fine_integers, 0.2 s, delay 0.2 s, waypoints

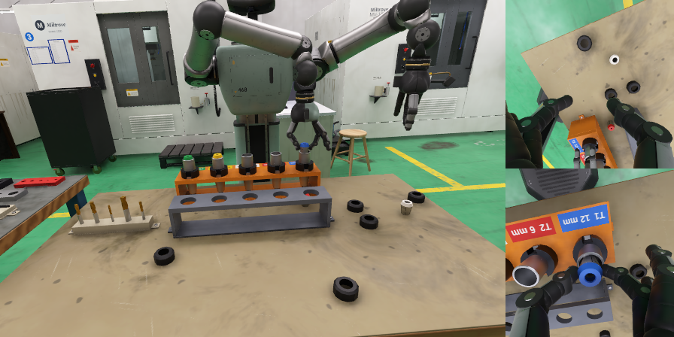R 379 152 180, 0 1 -100, 8 100 1, 24, tips 0 -22 145, 23 78 145, 0 20 146, -23 77 145. L 472 440 264, -1 -1 -100, 92 -39 0, 44, tips 0 32 145, 23 -103 129, 0 -30 147, -23 -99 132. Base. Camera 1265 -28 450, -93 0 -36, 2 100 -5
37943,15190,17988,1319,31379,164,2427,0,-2168,14451,2303,7751,14543,0,2029,14638,-2303,7727,14517,47154,43999,26414,26081,17355,-211,4384,0,3162,14468,2303,-10260,12902,0,-2992,14667,-2303,-9885,13248,0,0,0

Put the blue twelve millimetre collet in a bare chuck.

37870,15234,17429,1315,31437,201,971,0,-931,14000,2303,7741,14551,0,133,13945,-2303,7715,14525,47112,44010,26429,26015,17502,-116,4366,0,3100,14530,2303,-10269,12979,0,-3001,14661,-2303,-10369,12782,-6,-5,5
